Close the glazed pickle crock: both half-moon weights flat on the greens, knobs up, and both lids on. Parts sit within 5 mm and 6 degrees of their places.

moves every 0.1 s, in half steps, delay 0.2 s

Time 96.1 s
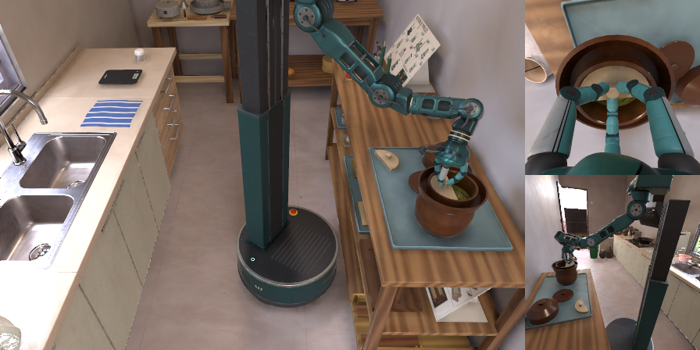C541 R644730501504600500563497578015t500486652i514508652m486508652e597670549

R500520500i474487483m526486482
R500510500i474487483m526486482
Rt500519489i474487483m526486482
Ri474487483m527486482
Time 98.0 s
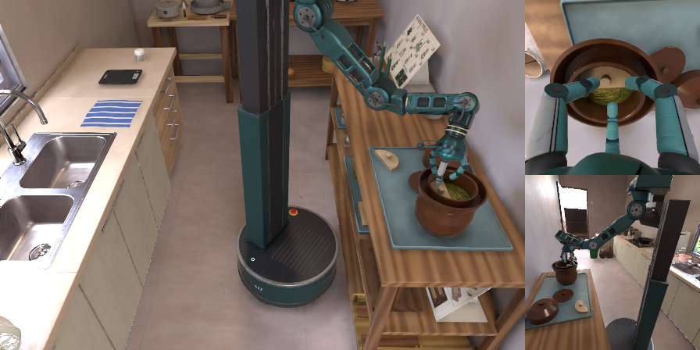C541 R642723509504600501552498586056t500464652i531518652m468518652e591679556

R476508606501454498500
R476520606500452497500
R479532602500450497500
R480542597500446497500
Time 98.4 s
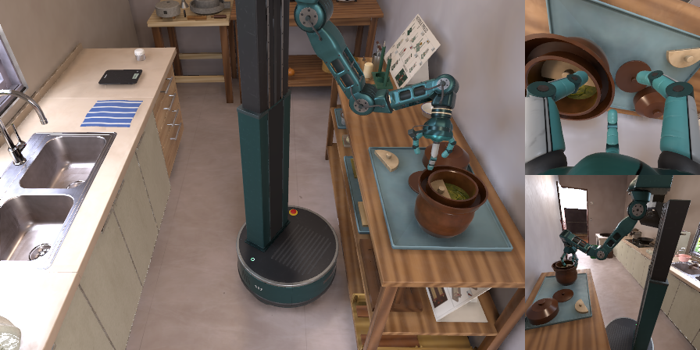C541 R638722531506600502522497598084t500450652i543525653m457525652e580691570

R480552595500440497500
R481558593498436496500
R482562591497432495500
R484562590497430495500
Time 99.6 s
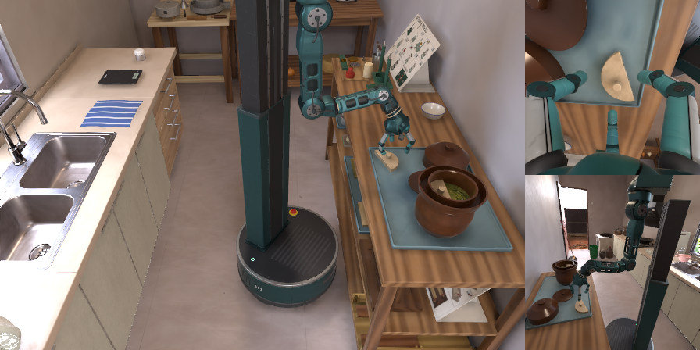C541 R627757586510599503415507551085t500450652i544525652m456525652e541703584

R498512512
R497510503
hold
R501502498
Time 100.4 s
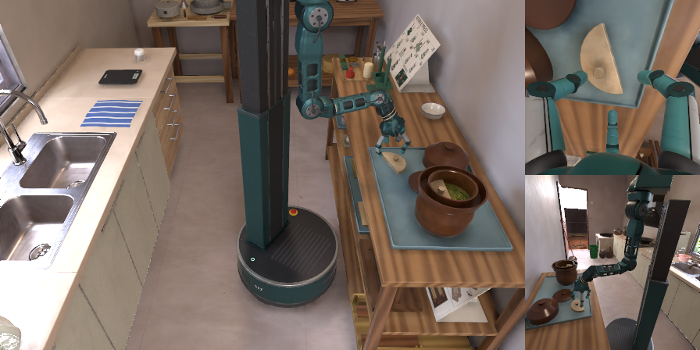C541 R627761591511599504413508548085t500450652i544525652m456525652e540703584

R524496486
R531496481
R527498483
R518500491498500499500
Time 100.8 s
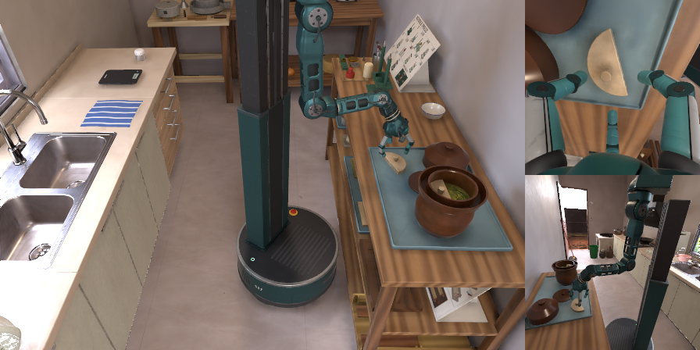C541 R631761588511599504413508548085t500450652i544525652m456525652e544703585

R507504495
R501504498
R500504500
hold
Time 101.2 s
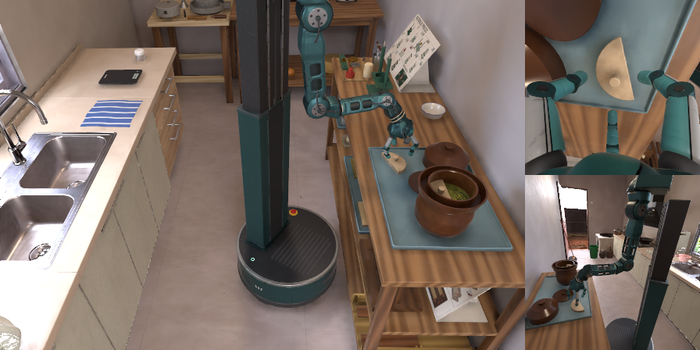C541 R634761586512599504413508548085t500450652i544525652m456525652e546703585

hold
hold
R500510500t500506500i495497500m505497500
R499522502t500511500i490494500m510494500
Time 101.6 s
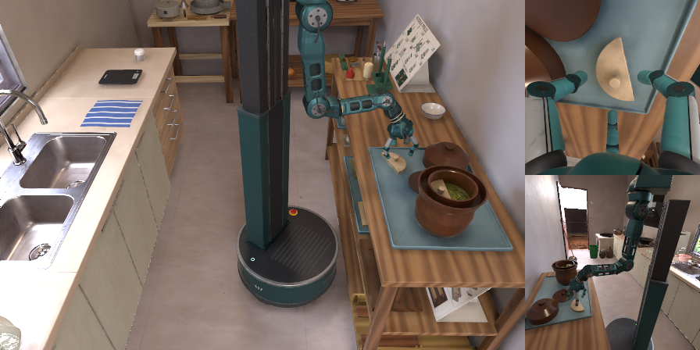C541 R634761586512599504413509548085t500450652i544525652m456525652e546703585

R499530502t500512500i490494500m510494500
R500534500t500512500i490494500m510494500
R500528500t500512500i489494500m510494500
R500516500t500512500i489494500m510494500
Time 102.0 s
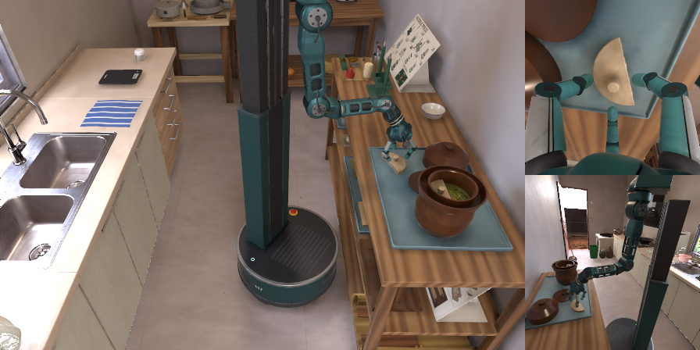C541 R633766586512599503413508548064t500461652i535520653m465520653e546703585

R500506500t500512500i489494500m510494500
Rt500512500i489494500m511494500
R498500499t500512500i489494500m511494500
Rt500505500i493496500m510494500
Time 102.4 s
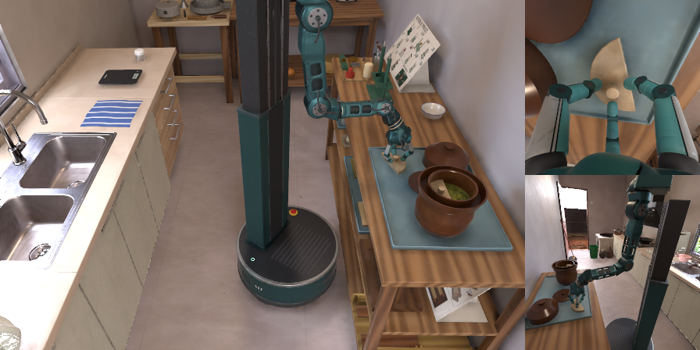C541 R634770587512599504413508548033t500477652i522512653m478513653e547703585

Rt500505500i495497500m505497500
Rt500502499i498499499m501499499
Rt500510496i489493494m510494494
Rt500516491i480489487m519489487
R500498500t500521489i476486484m524486484
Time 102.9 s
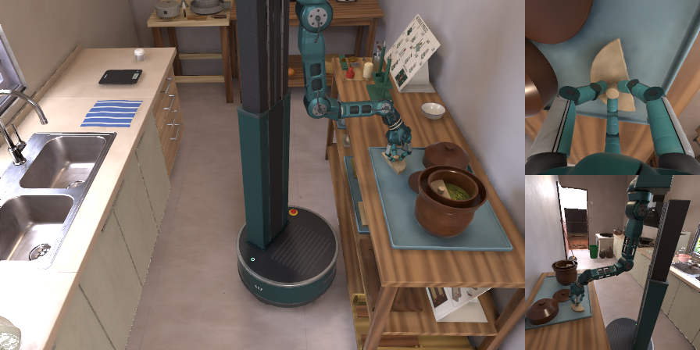C541 R633770586512599504413509548018t500483653i515509653m485509653e547703585

R500488500t500521488i475486483m524486483
R503474497500502500500
R505452491500506500500
R507430482500510500500
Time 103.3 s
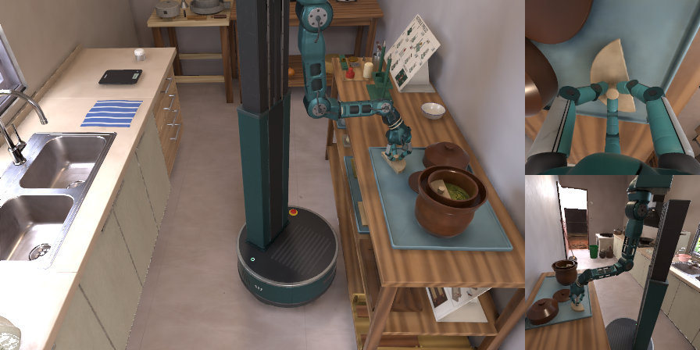C541 R633768586512599503413508548015t500484652i514508652m486508651e547703585

R510412469500514500500
R514404454500516500500
R515404443500518500500
R516408436500520500500
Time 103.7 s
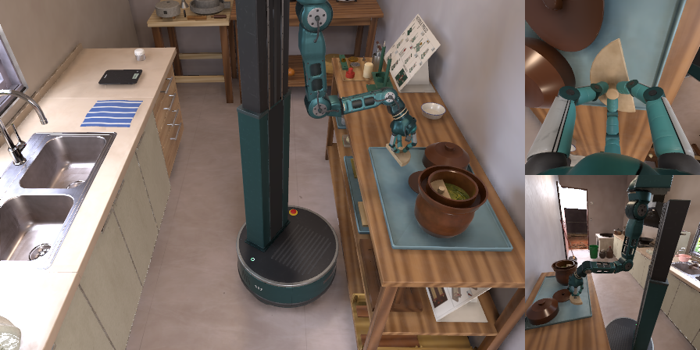C541 R635753581512599503417509555015t500484652i514508652m486508651e547703585

R520412428500520500500
R521414424500518500500
R523422418499514502500
R524430414499512502500
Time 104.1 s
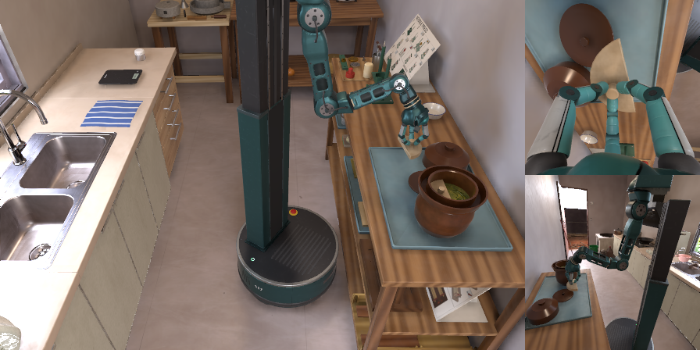C541 R639732565513599501427508568015t500484652i514508652m486508651e558701582

R525436409500510500500
R524444404500508500500
R528456399500506500500
R530468396498506499500
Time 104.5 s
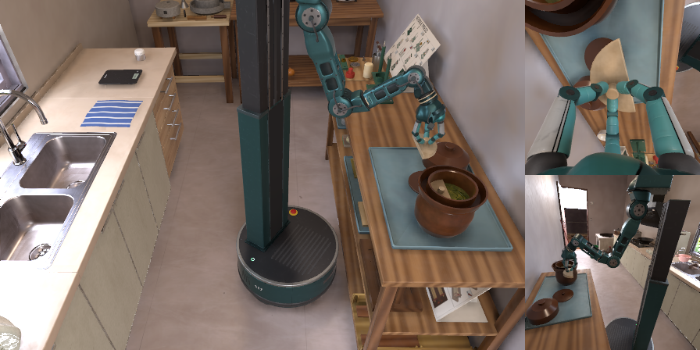C541 R644720548512599501432508572015t500484652i514508652m486508651e568698577

R532482394
R533494396
R535504397
R537510401498502499500
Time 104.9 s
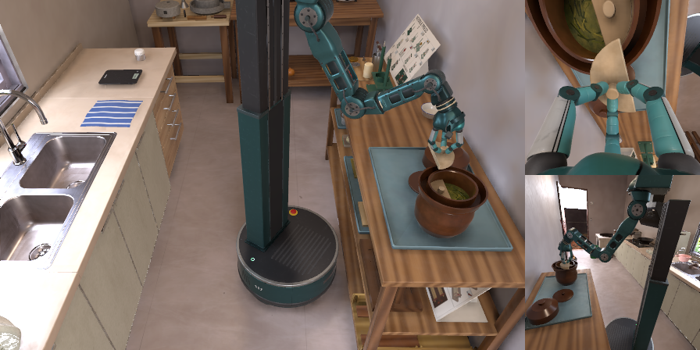C541 R650715526512599500434508575015t500484652i514508652m486508651e578691566

R532512416
R527508435
R518504455498500499500
R511500473
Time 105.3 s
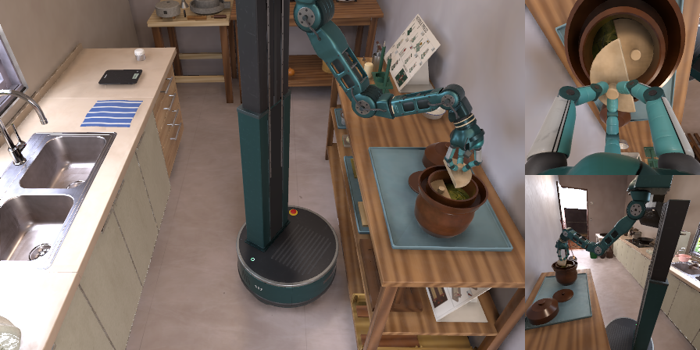C541 R657717506512599500435508575015t500484652i514508652m486508651e585683554

R506504489
R501506498t500521488i476485483m523486485
R500506503
hold
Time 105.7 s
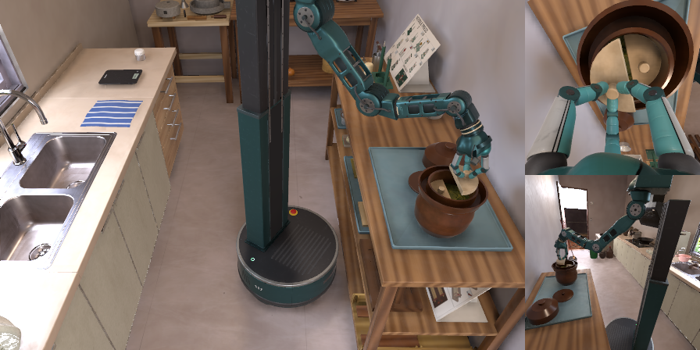C541 R659718501512599500434508575015t500484652i514508652m486508651e588679550

hold
hold
R499506502497500500500
R499516504496500502500
R502532504
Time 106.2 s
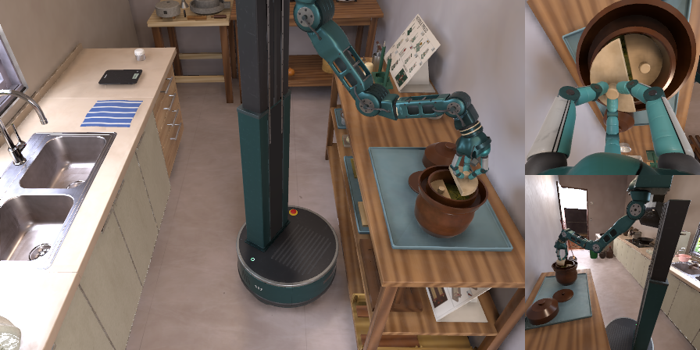C541 R659719501512599500435508575015t500484652i514508652m486508651e588679550

R502542501
R500548500
R500546500
R500540500i476485483m523486485
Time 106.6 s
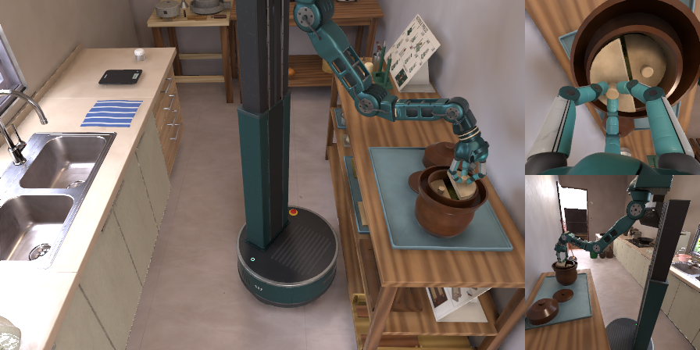C541 R660726501511599498434509575015t500484652i514508652m486508651e587681552

R500532500i476485483m523486485
R499520502i476485483m523486485
R499510502i476485483m523485485
Ri476485483m523485485
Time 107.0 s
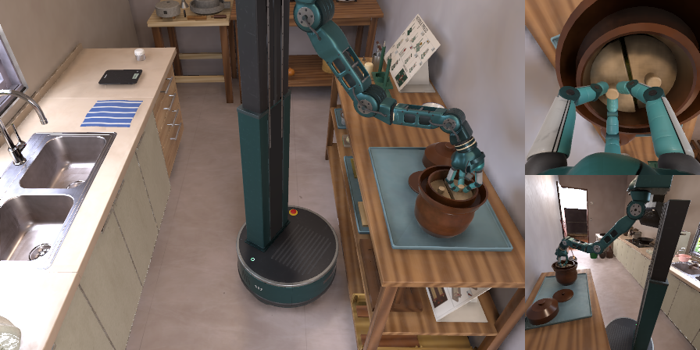C541 R660735501511599498434509575015t500484652i514508652m486508652e587681552

Ri476485483m523485485
Ri476485483m523485485
Ri476484483m523485485
R500502500t500516491i481488488m517489489
R500500500t500506498i493496497m506496497
R497498500t500499500i501500500m499500500
R500496500t500499500
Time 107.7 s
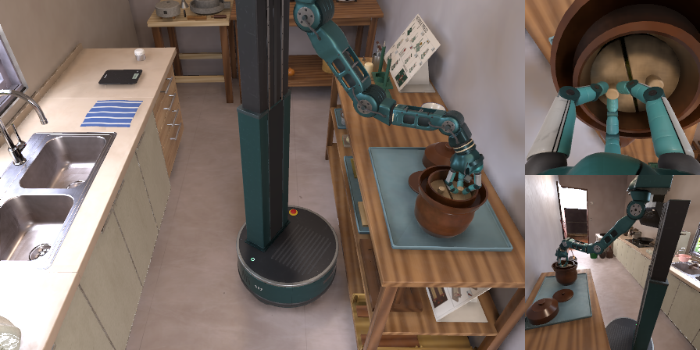C541 R660736501511599498434509575016t500484652i514508652m486508652e587681552

R500494500t500499500i501501500m499501500
R500484500t500498499i502501499m499501499
R499474502t500494499i505503499m495503499
R504460508t500489500i510506500m490506500
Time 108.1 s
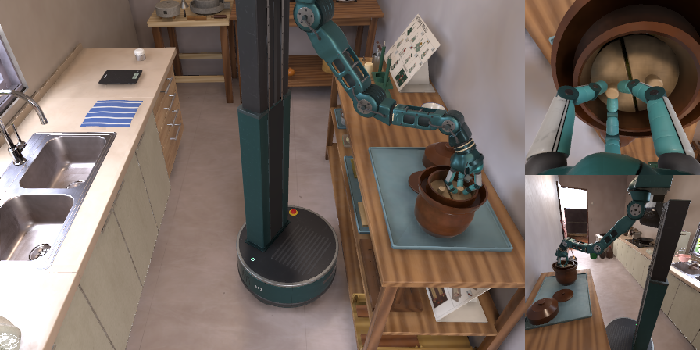C541 R660735501511599498434509575020t500482653i516509653m484509652e586681552

R508452519502502504500t500485501i514508501m486508501
R517458539502506504500t500483501i516509501m484509501
R528472561502508504500t500482500i516509500m484510500
R530490584502512504500t500483500i515509500m485509500
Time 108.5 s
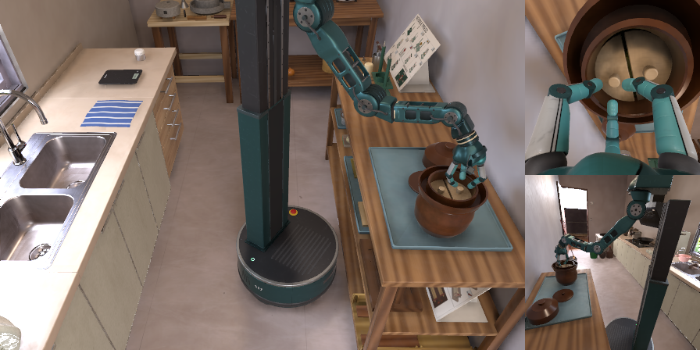C541 R661726504510599498435508576045t500469653i527515652m473515652e589680554

R531504598502516504500
R524520604500520503500
R515530602500522503500
R500544598500524500500
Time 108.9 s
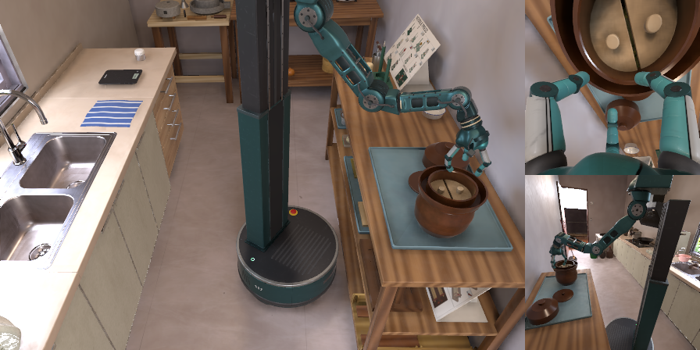C541 R666725520508600499442506581080t500451653i542524653m458524652e592681561

R491554591500526500500
R481570577500526500500
R472580563500524500500
R466588545501524498500
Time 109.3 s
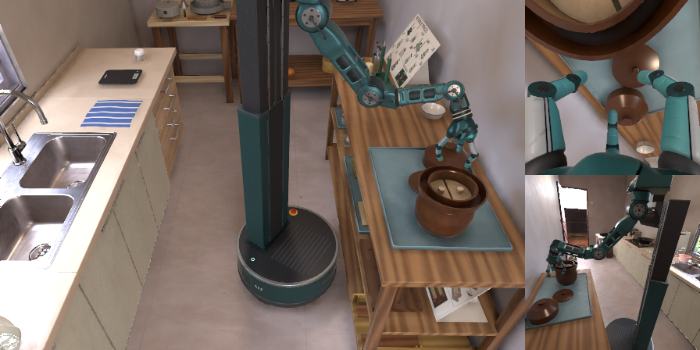C541 R667735543507600497459506591085t500449653i544525653m456525652e591685574

R467588528500522497500
R473578514500518500500
R478564508500512500500
R489544504501508498500
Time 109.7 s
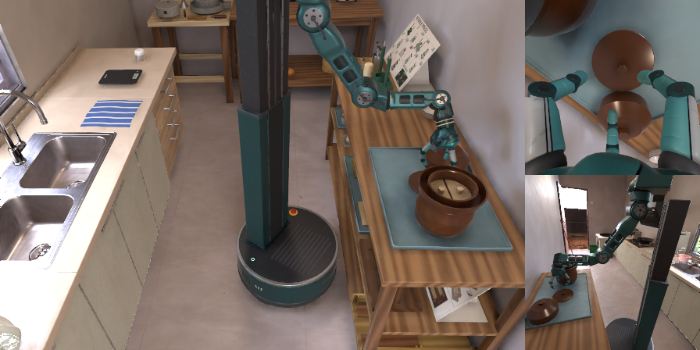C541 R661751551508600495474506596085t500449653i544525653m456525652e587688578

R493528502500504500500
R497514500
R499510502
R500506500
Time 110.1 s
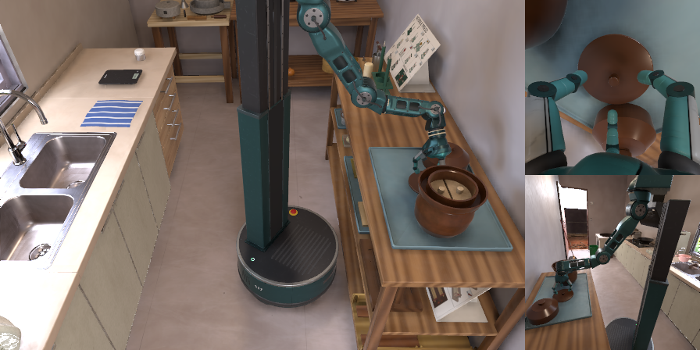C541 R658762552507600495480506598085t500449653i544525653m456525652e587688579

hold
hold
hold
R500510500t500505500i495497500m505497500
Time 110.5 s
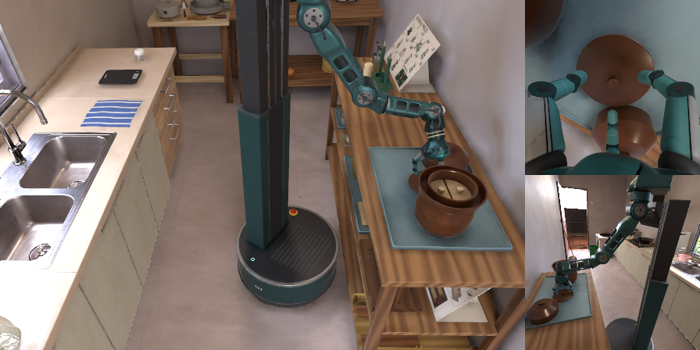C541 R658763552507600495480506598085t500449653i544525653m456525652e587688579

R501522498t500511500i490494500m510494500
R501530498t500512500i490494500m510494500
R503532500t500513500i489494500m510494500
R502526501t500513500i489494500m510494500
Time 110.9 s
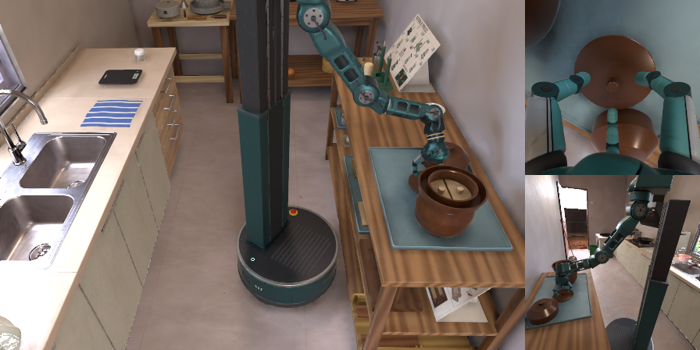C541 R658767552507600495480506598067t500458653i536521653m464521652e590686578

R503514500501500498500t500513500i489494500m510494500
R500508500t500513500i489494500m510494500
Rt500513500i489494500m511494500
Rt500512500i489494500m511494500
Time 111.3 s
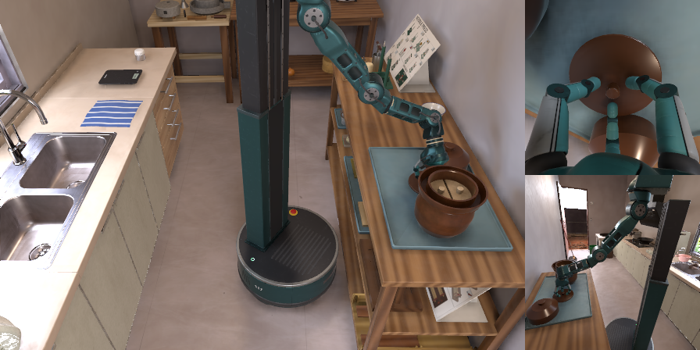C541 R658771552507600496480506598039t500474653i524514653m475514653e593684578

Rt500506500i495497500m510494500
Rt500502499i494497499m505497499
Rt500505498i495497498m503498498
Rt500511495i488493494m509495495
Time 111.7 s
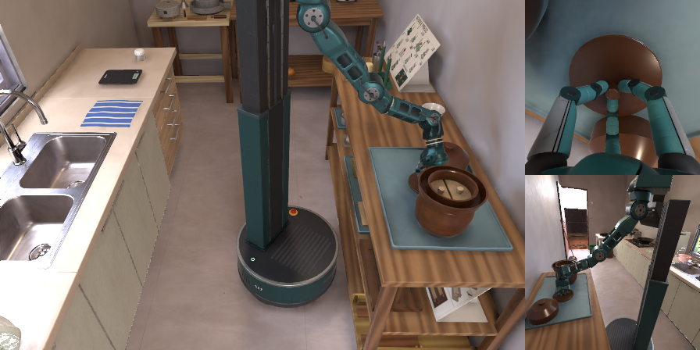C541 R658771552507600496480506598019t500483653i516509653m485509652e593684578

Rt500514494i485491492m513493493
R500498500t500515493i482490490m516491491
R500492500t500518491i480488487m518489488
R500482500i479488487m519489488
R501458498t500520489i476486484m522487486
R500434500t500522488i474485482m524486484
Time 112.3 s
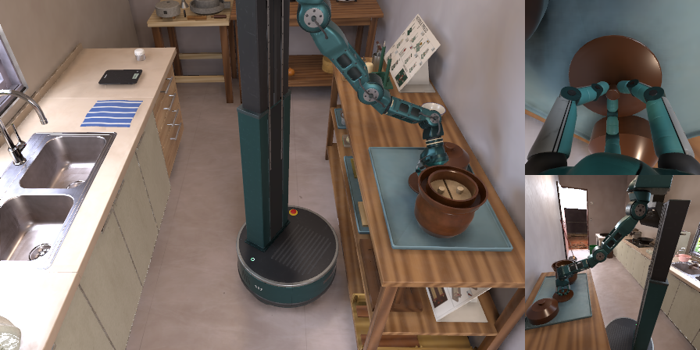C541 R658771552507600496480506598016t500485653i515509653m486508652e592684578

R500406503500498500500t500524486i471483479m526485481
R498388506i472483479
R499382507500496500500
R502382507
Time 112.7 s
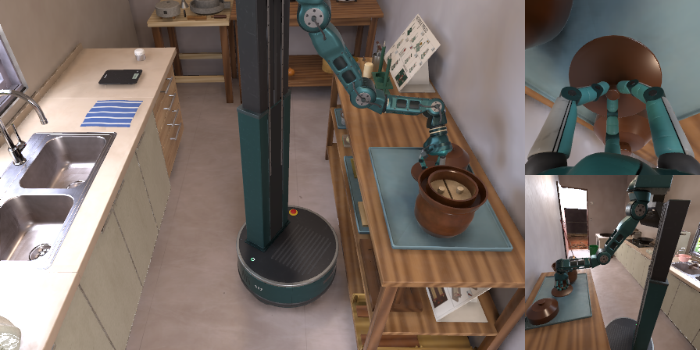C541 R658756552507600496479506598015t500485653i514508652m486508652e586689579

R503382500500496500500
R502388488500496500500
R497404469500496500500
R496422448500496500500
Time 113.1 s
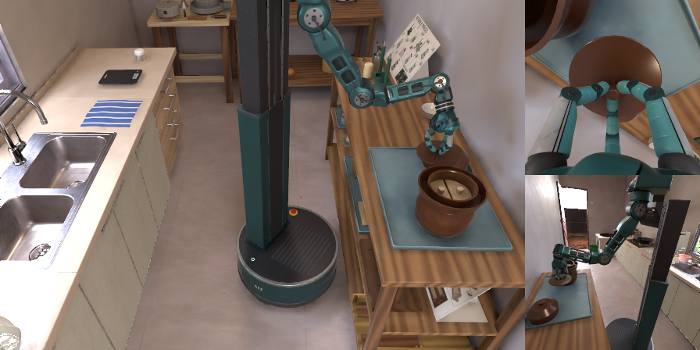C541 R658731553508600496477506597015t500485653i514508652m486508652e585689579

R492444421500496500500
R490462402500496500500
R489480390500496500500
R485494388500496500500
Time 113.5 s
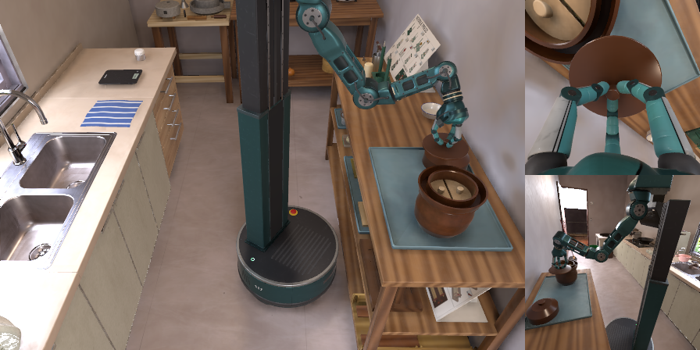C541 R657717540508600496474506596015t500485653i514508652m486508652e588687574

R484504389500496500500
R485508395498496499500
R488508410
R490508427498498499500
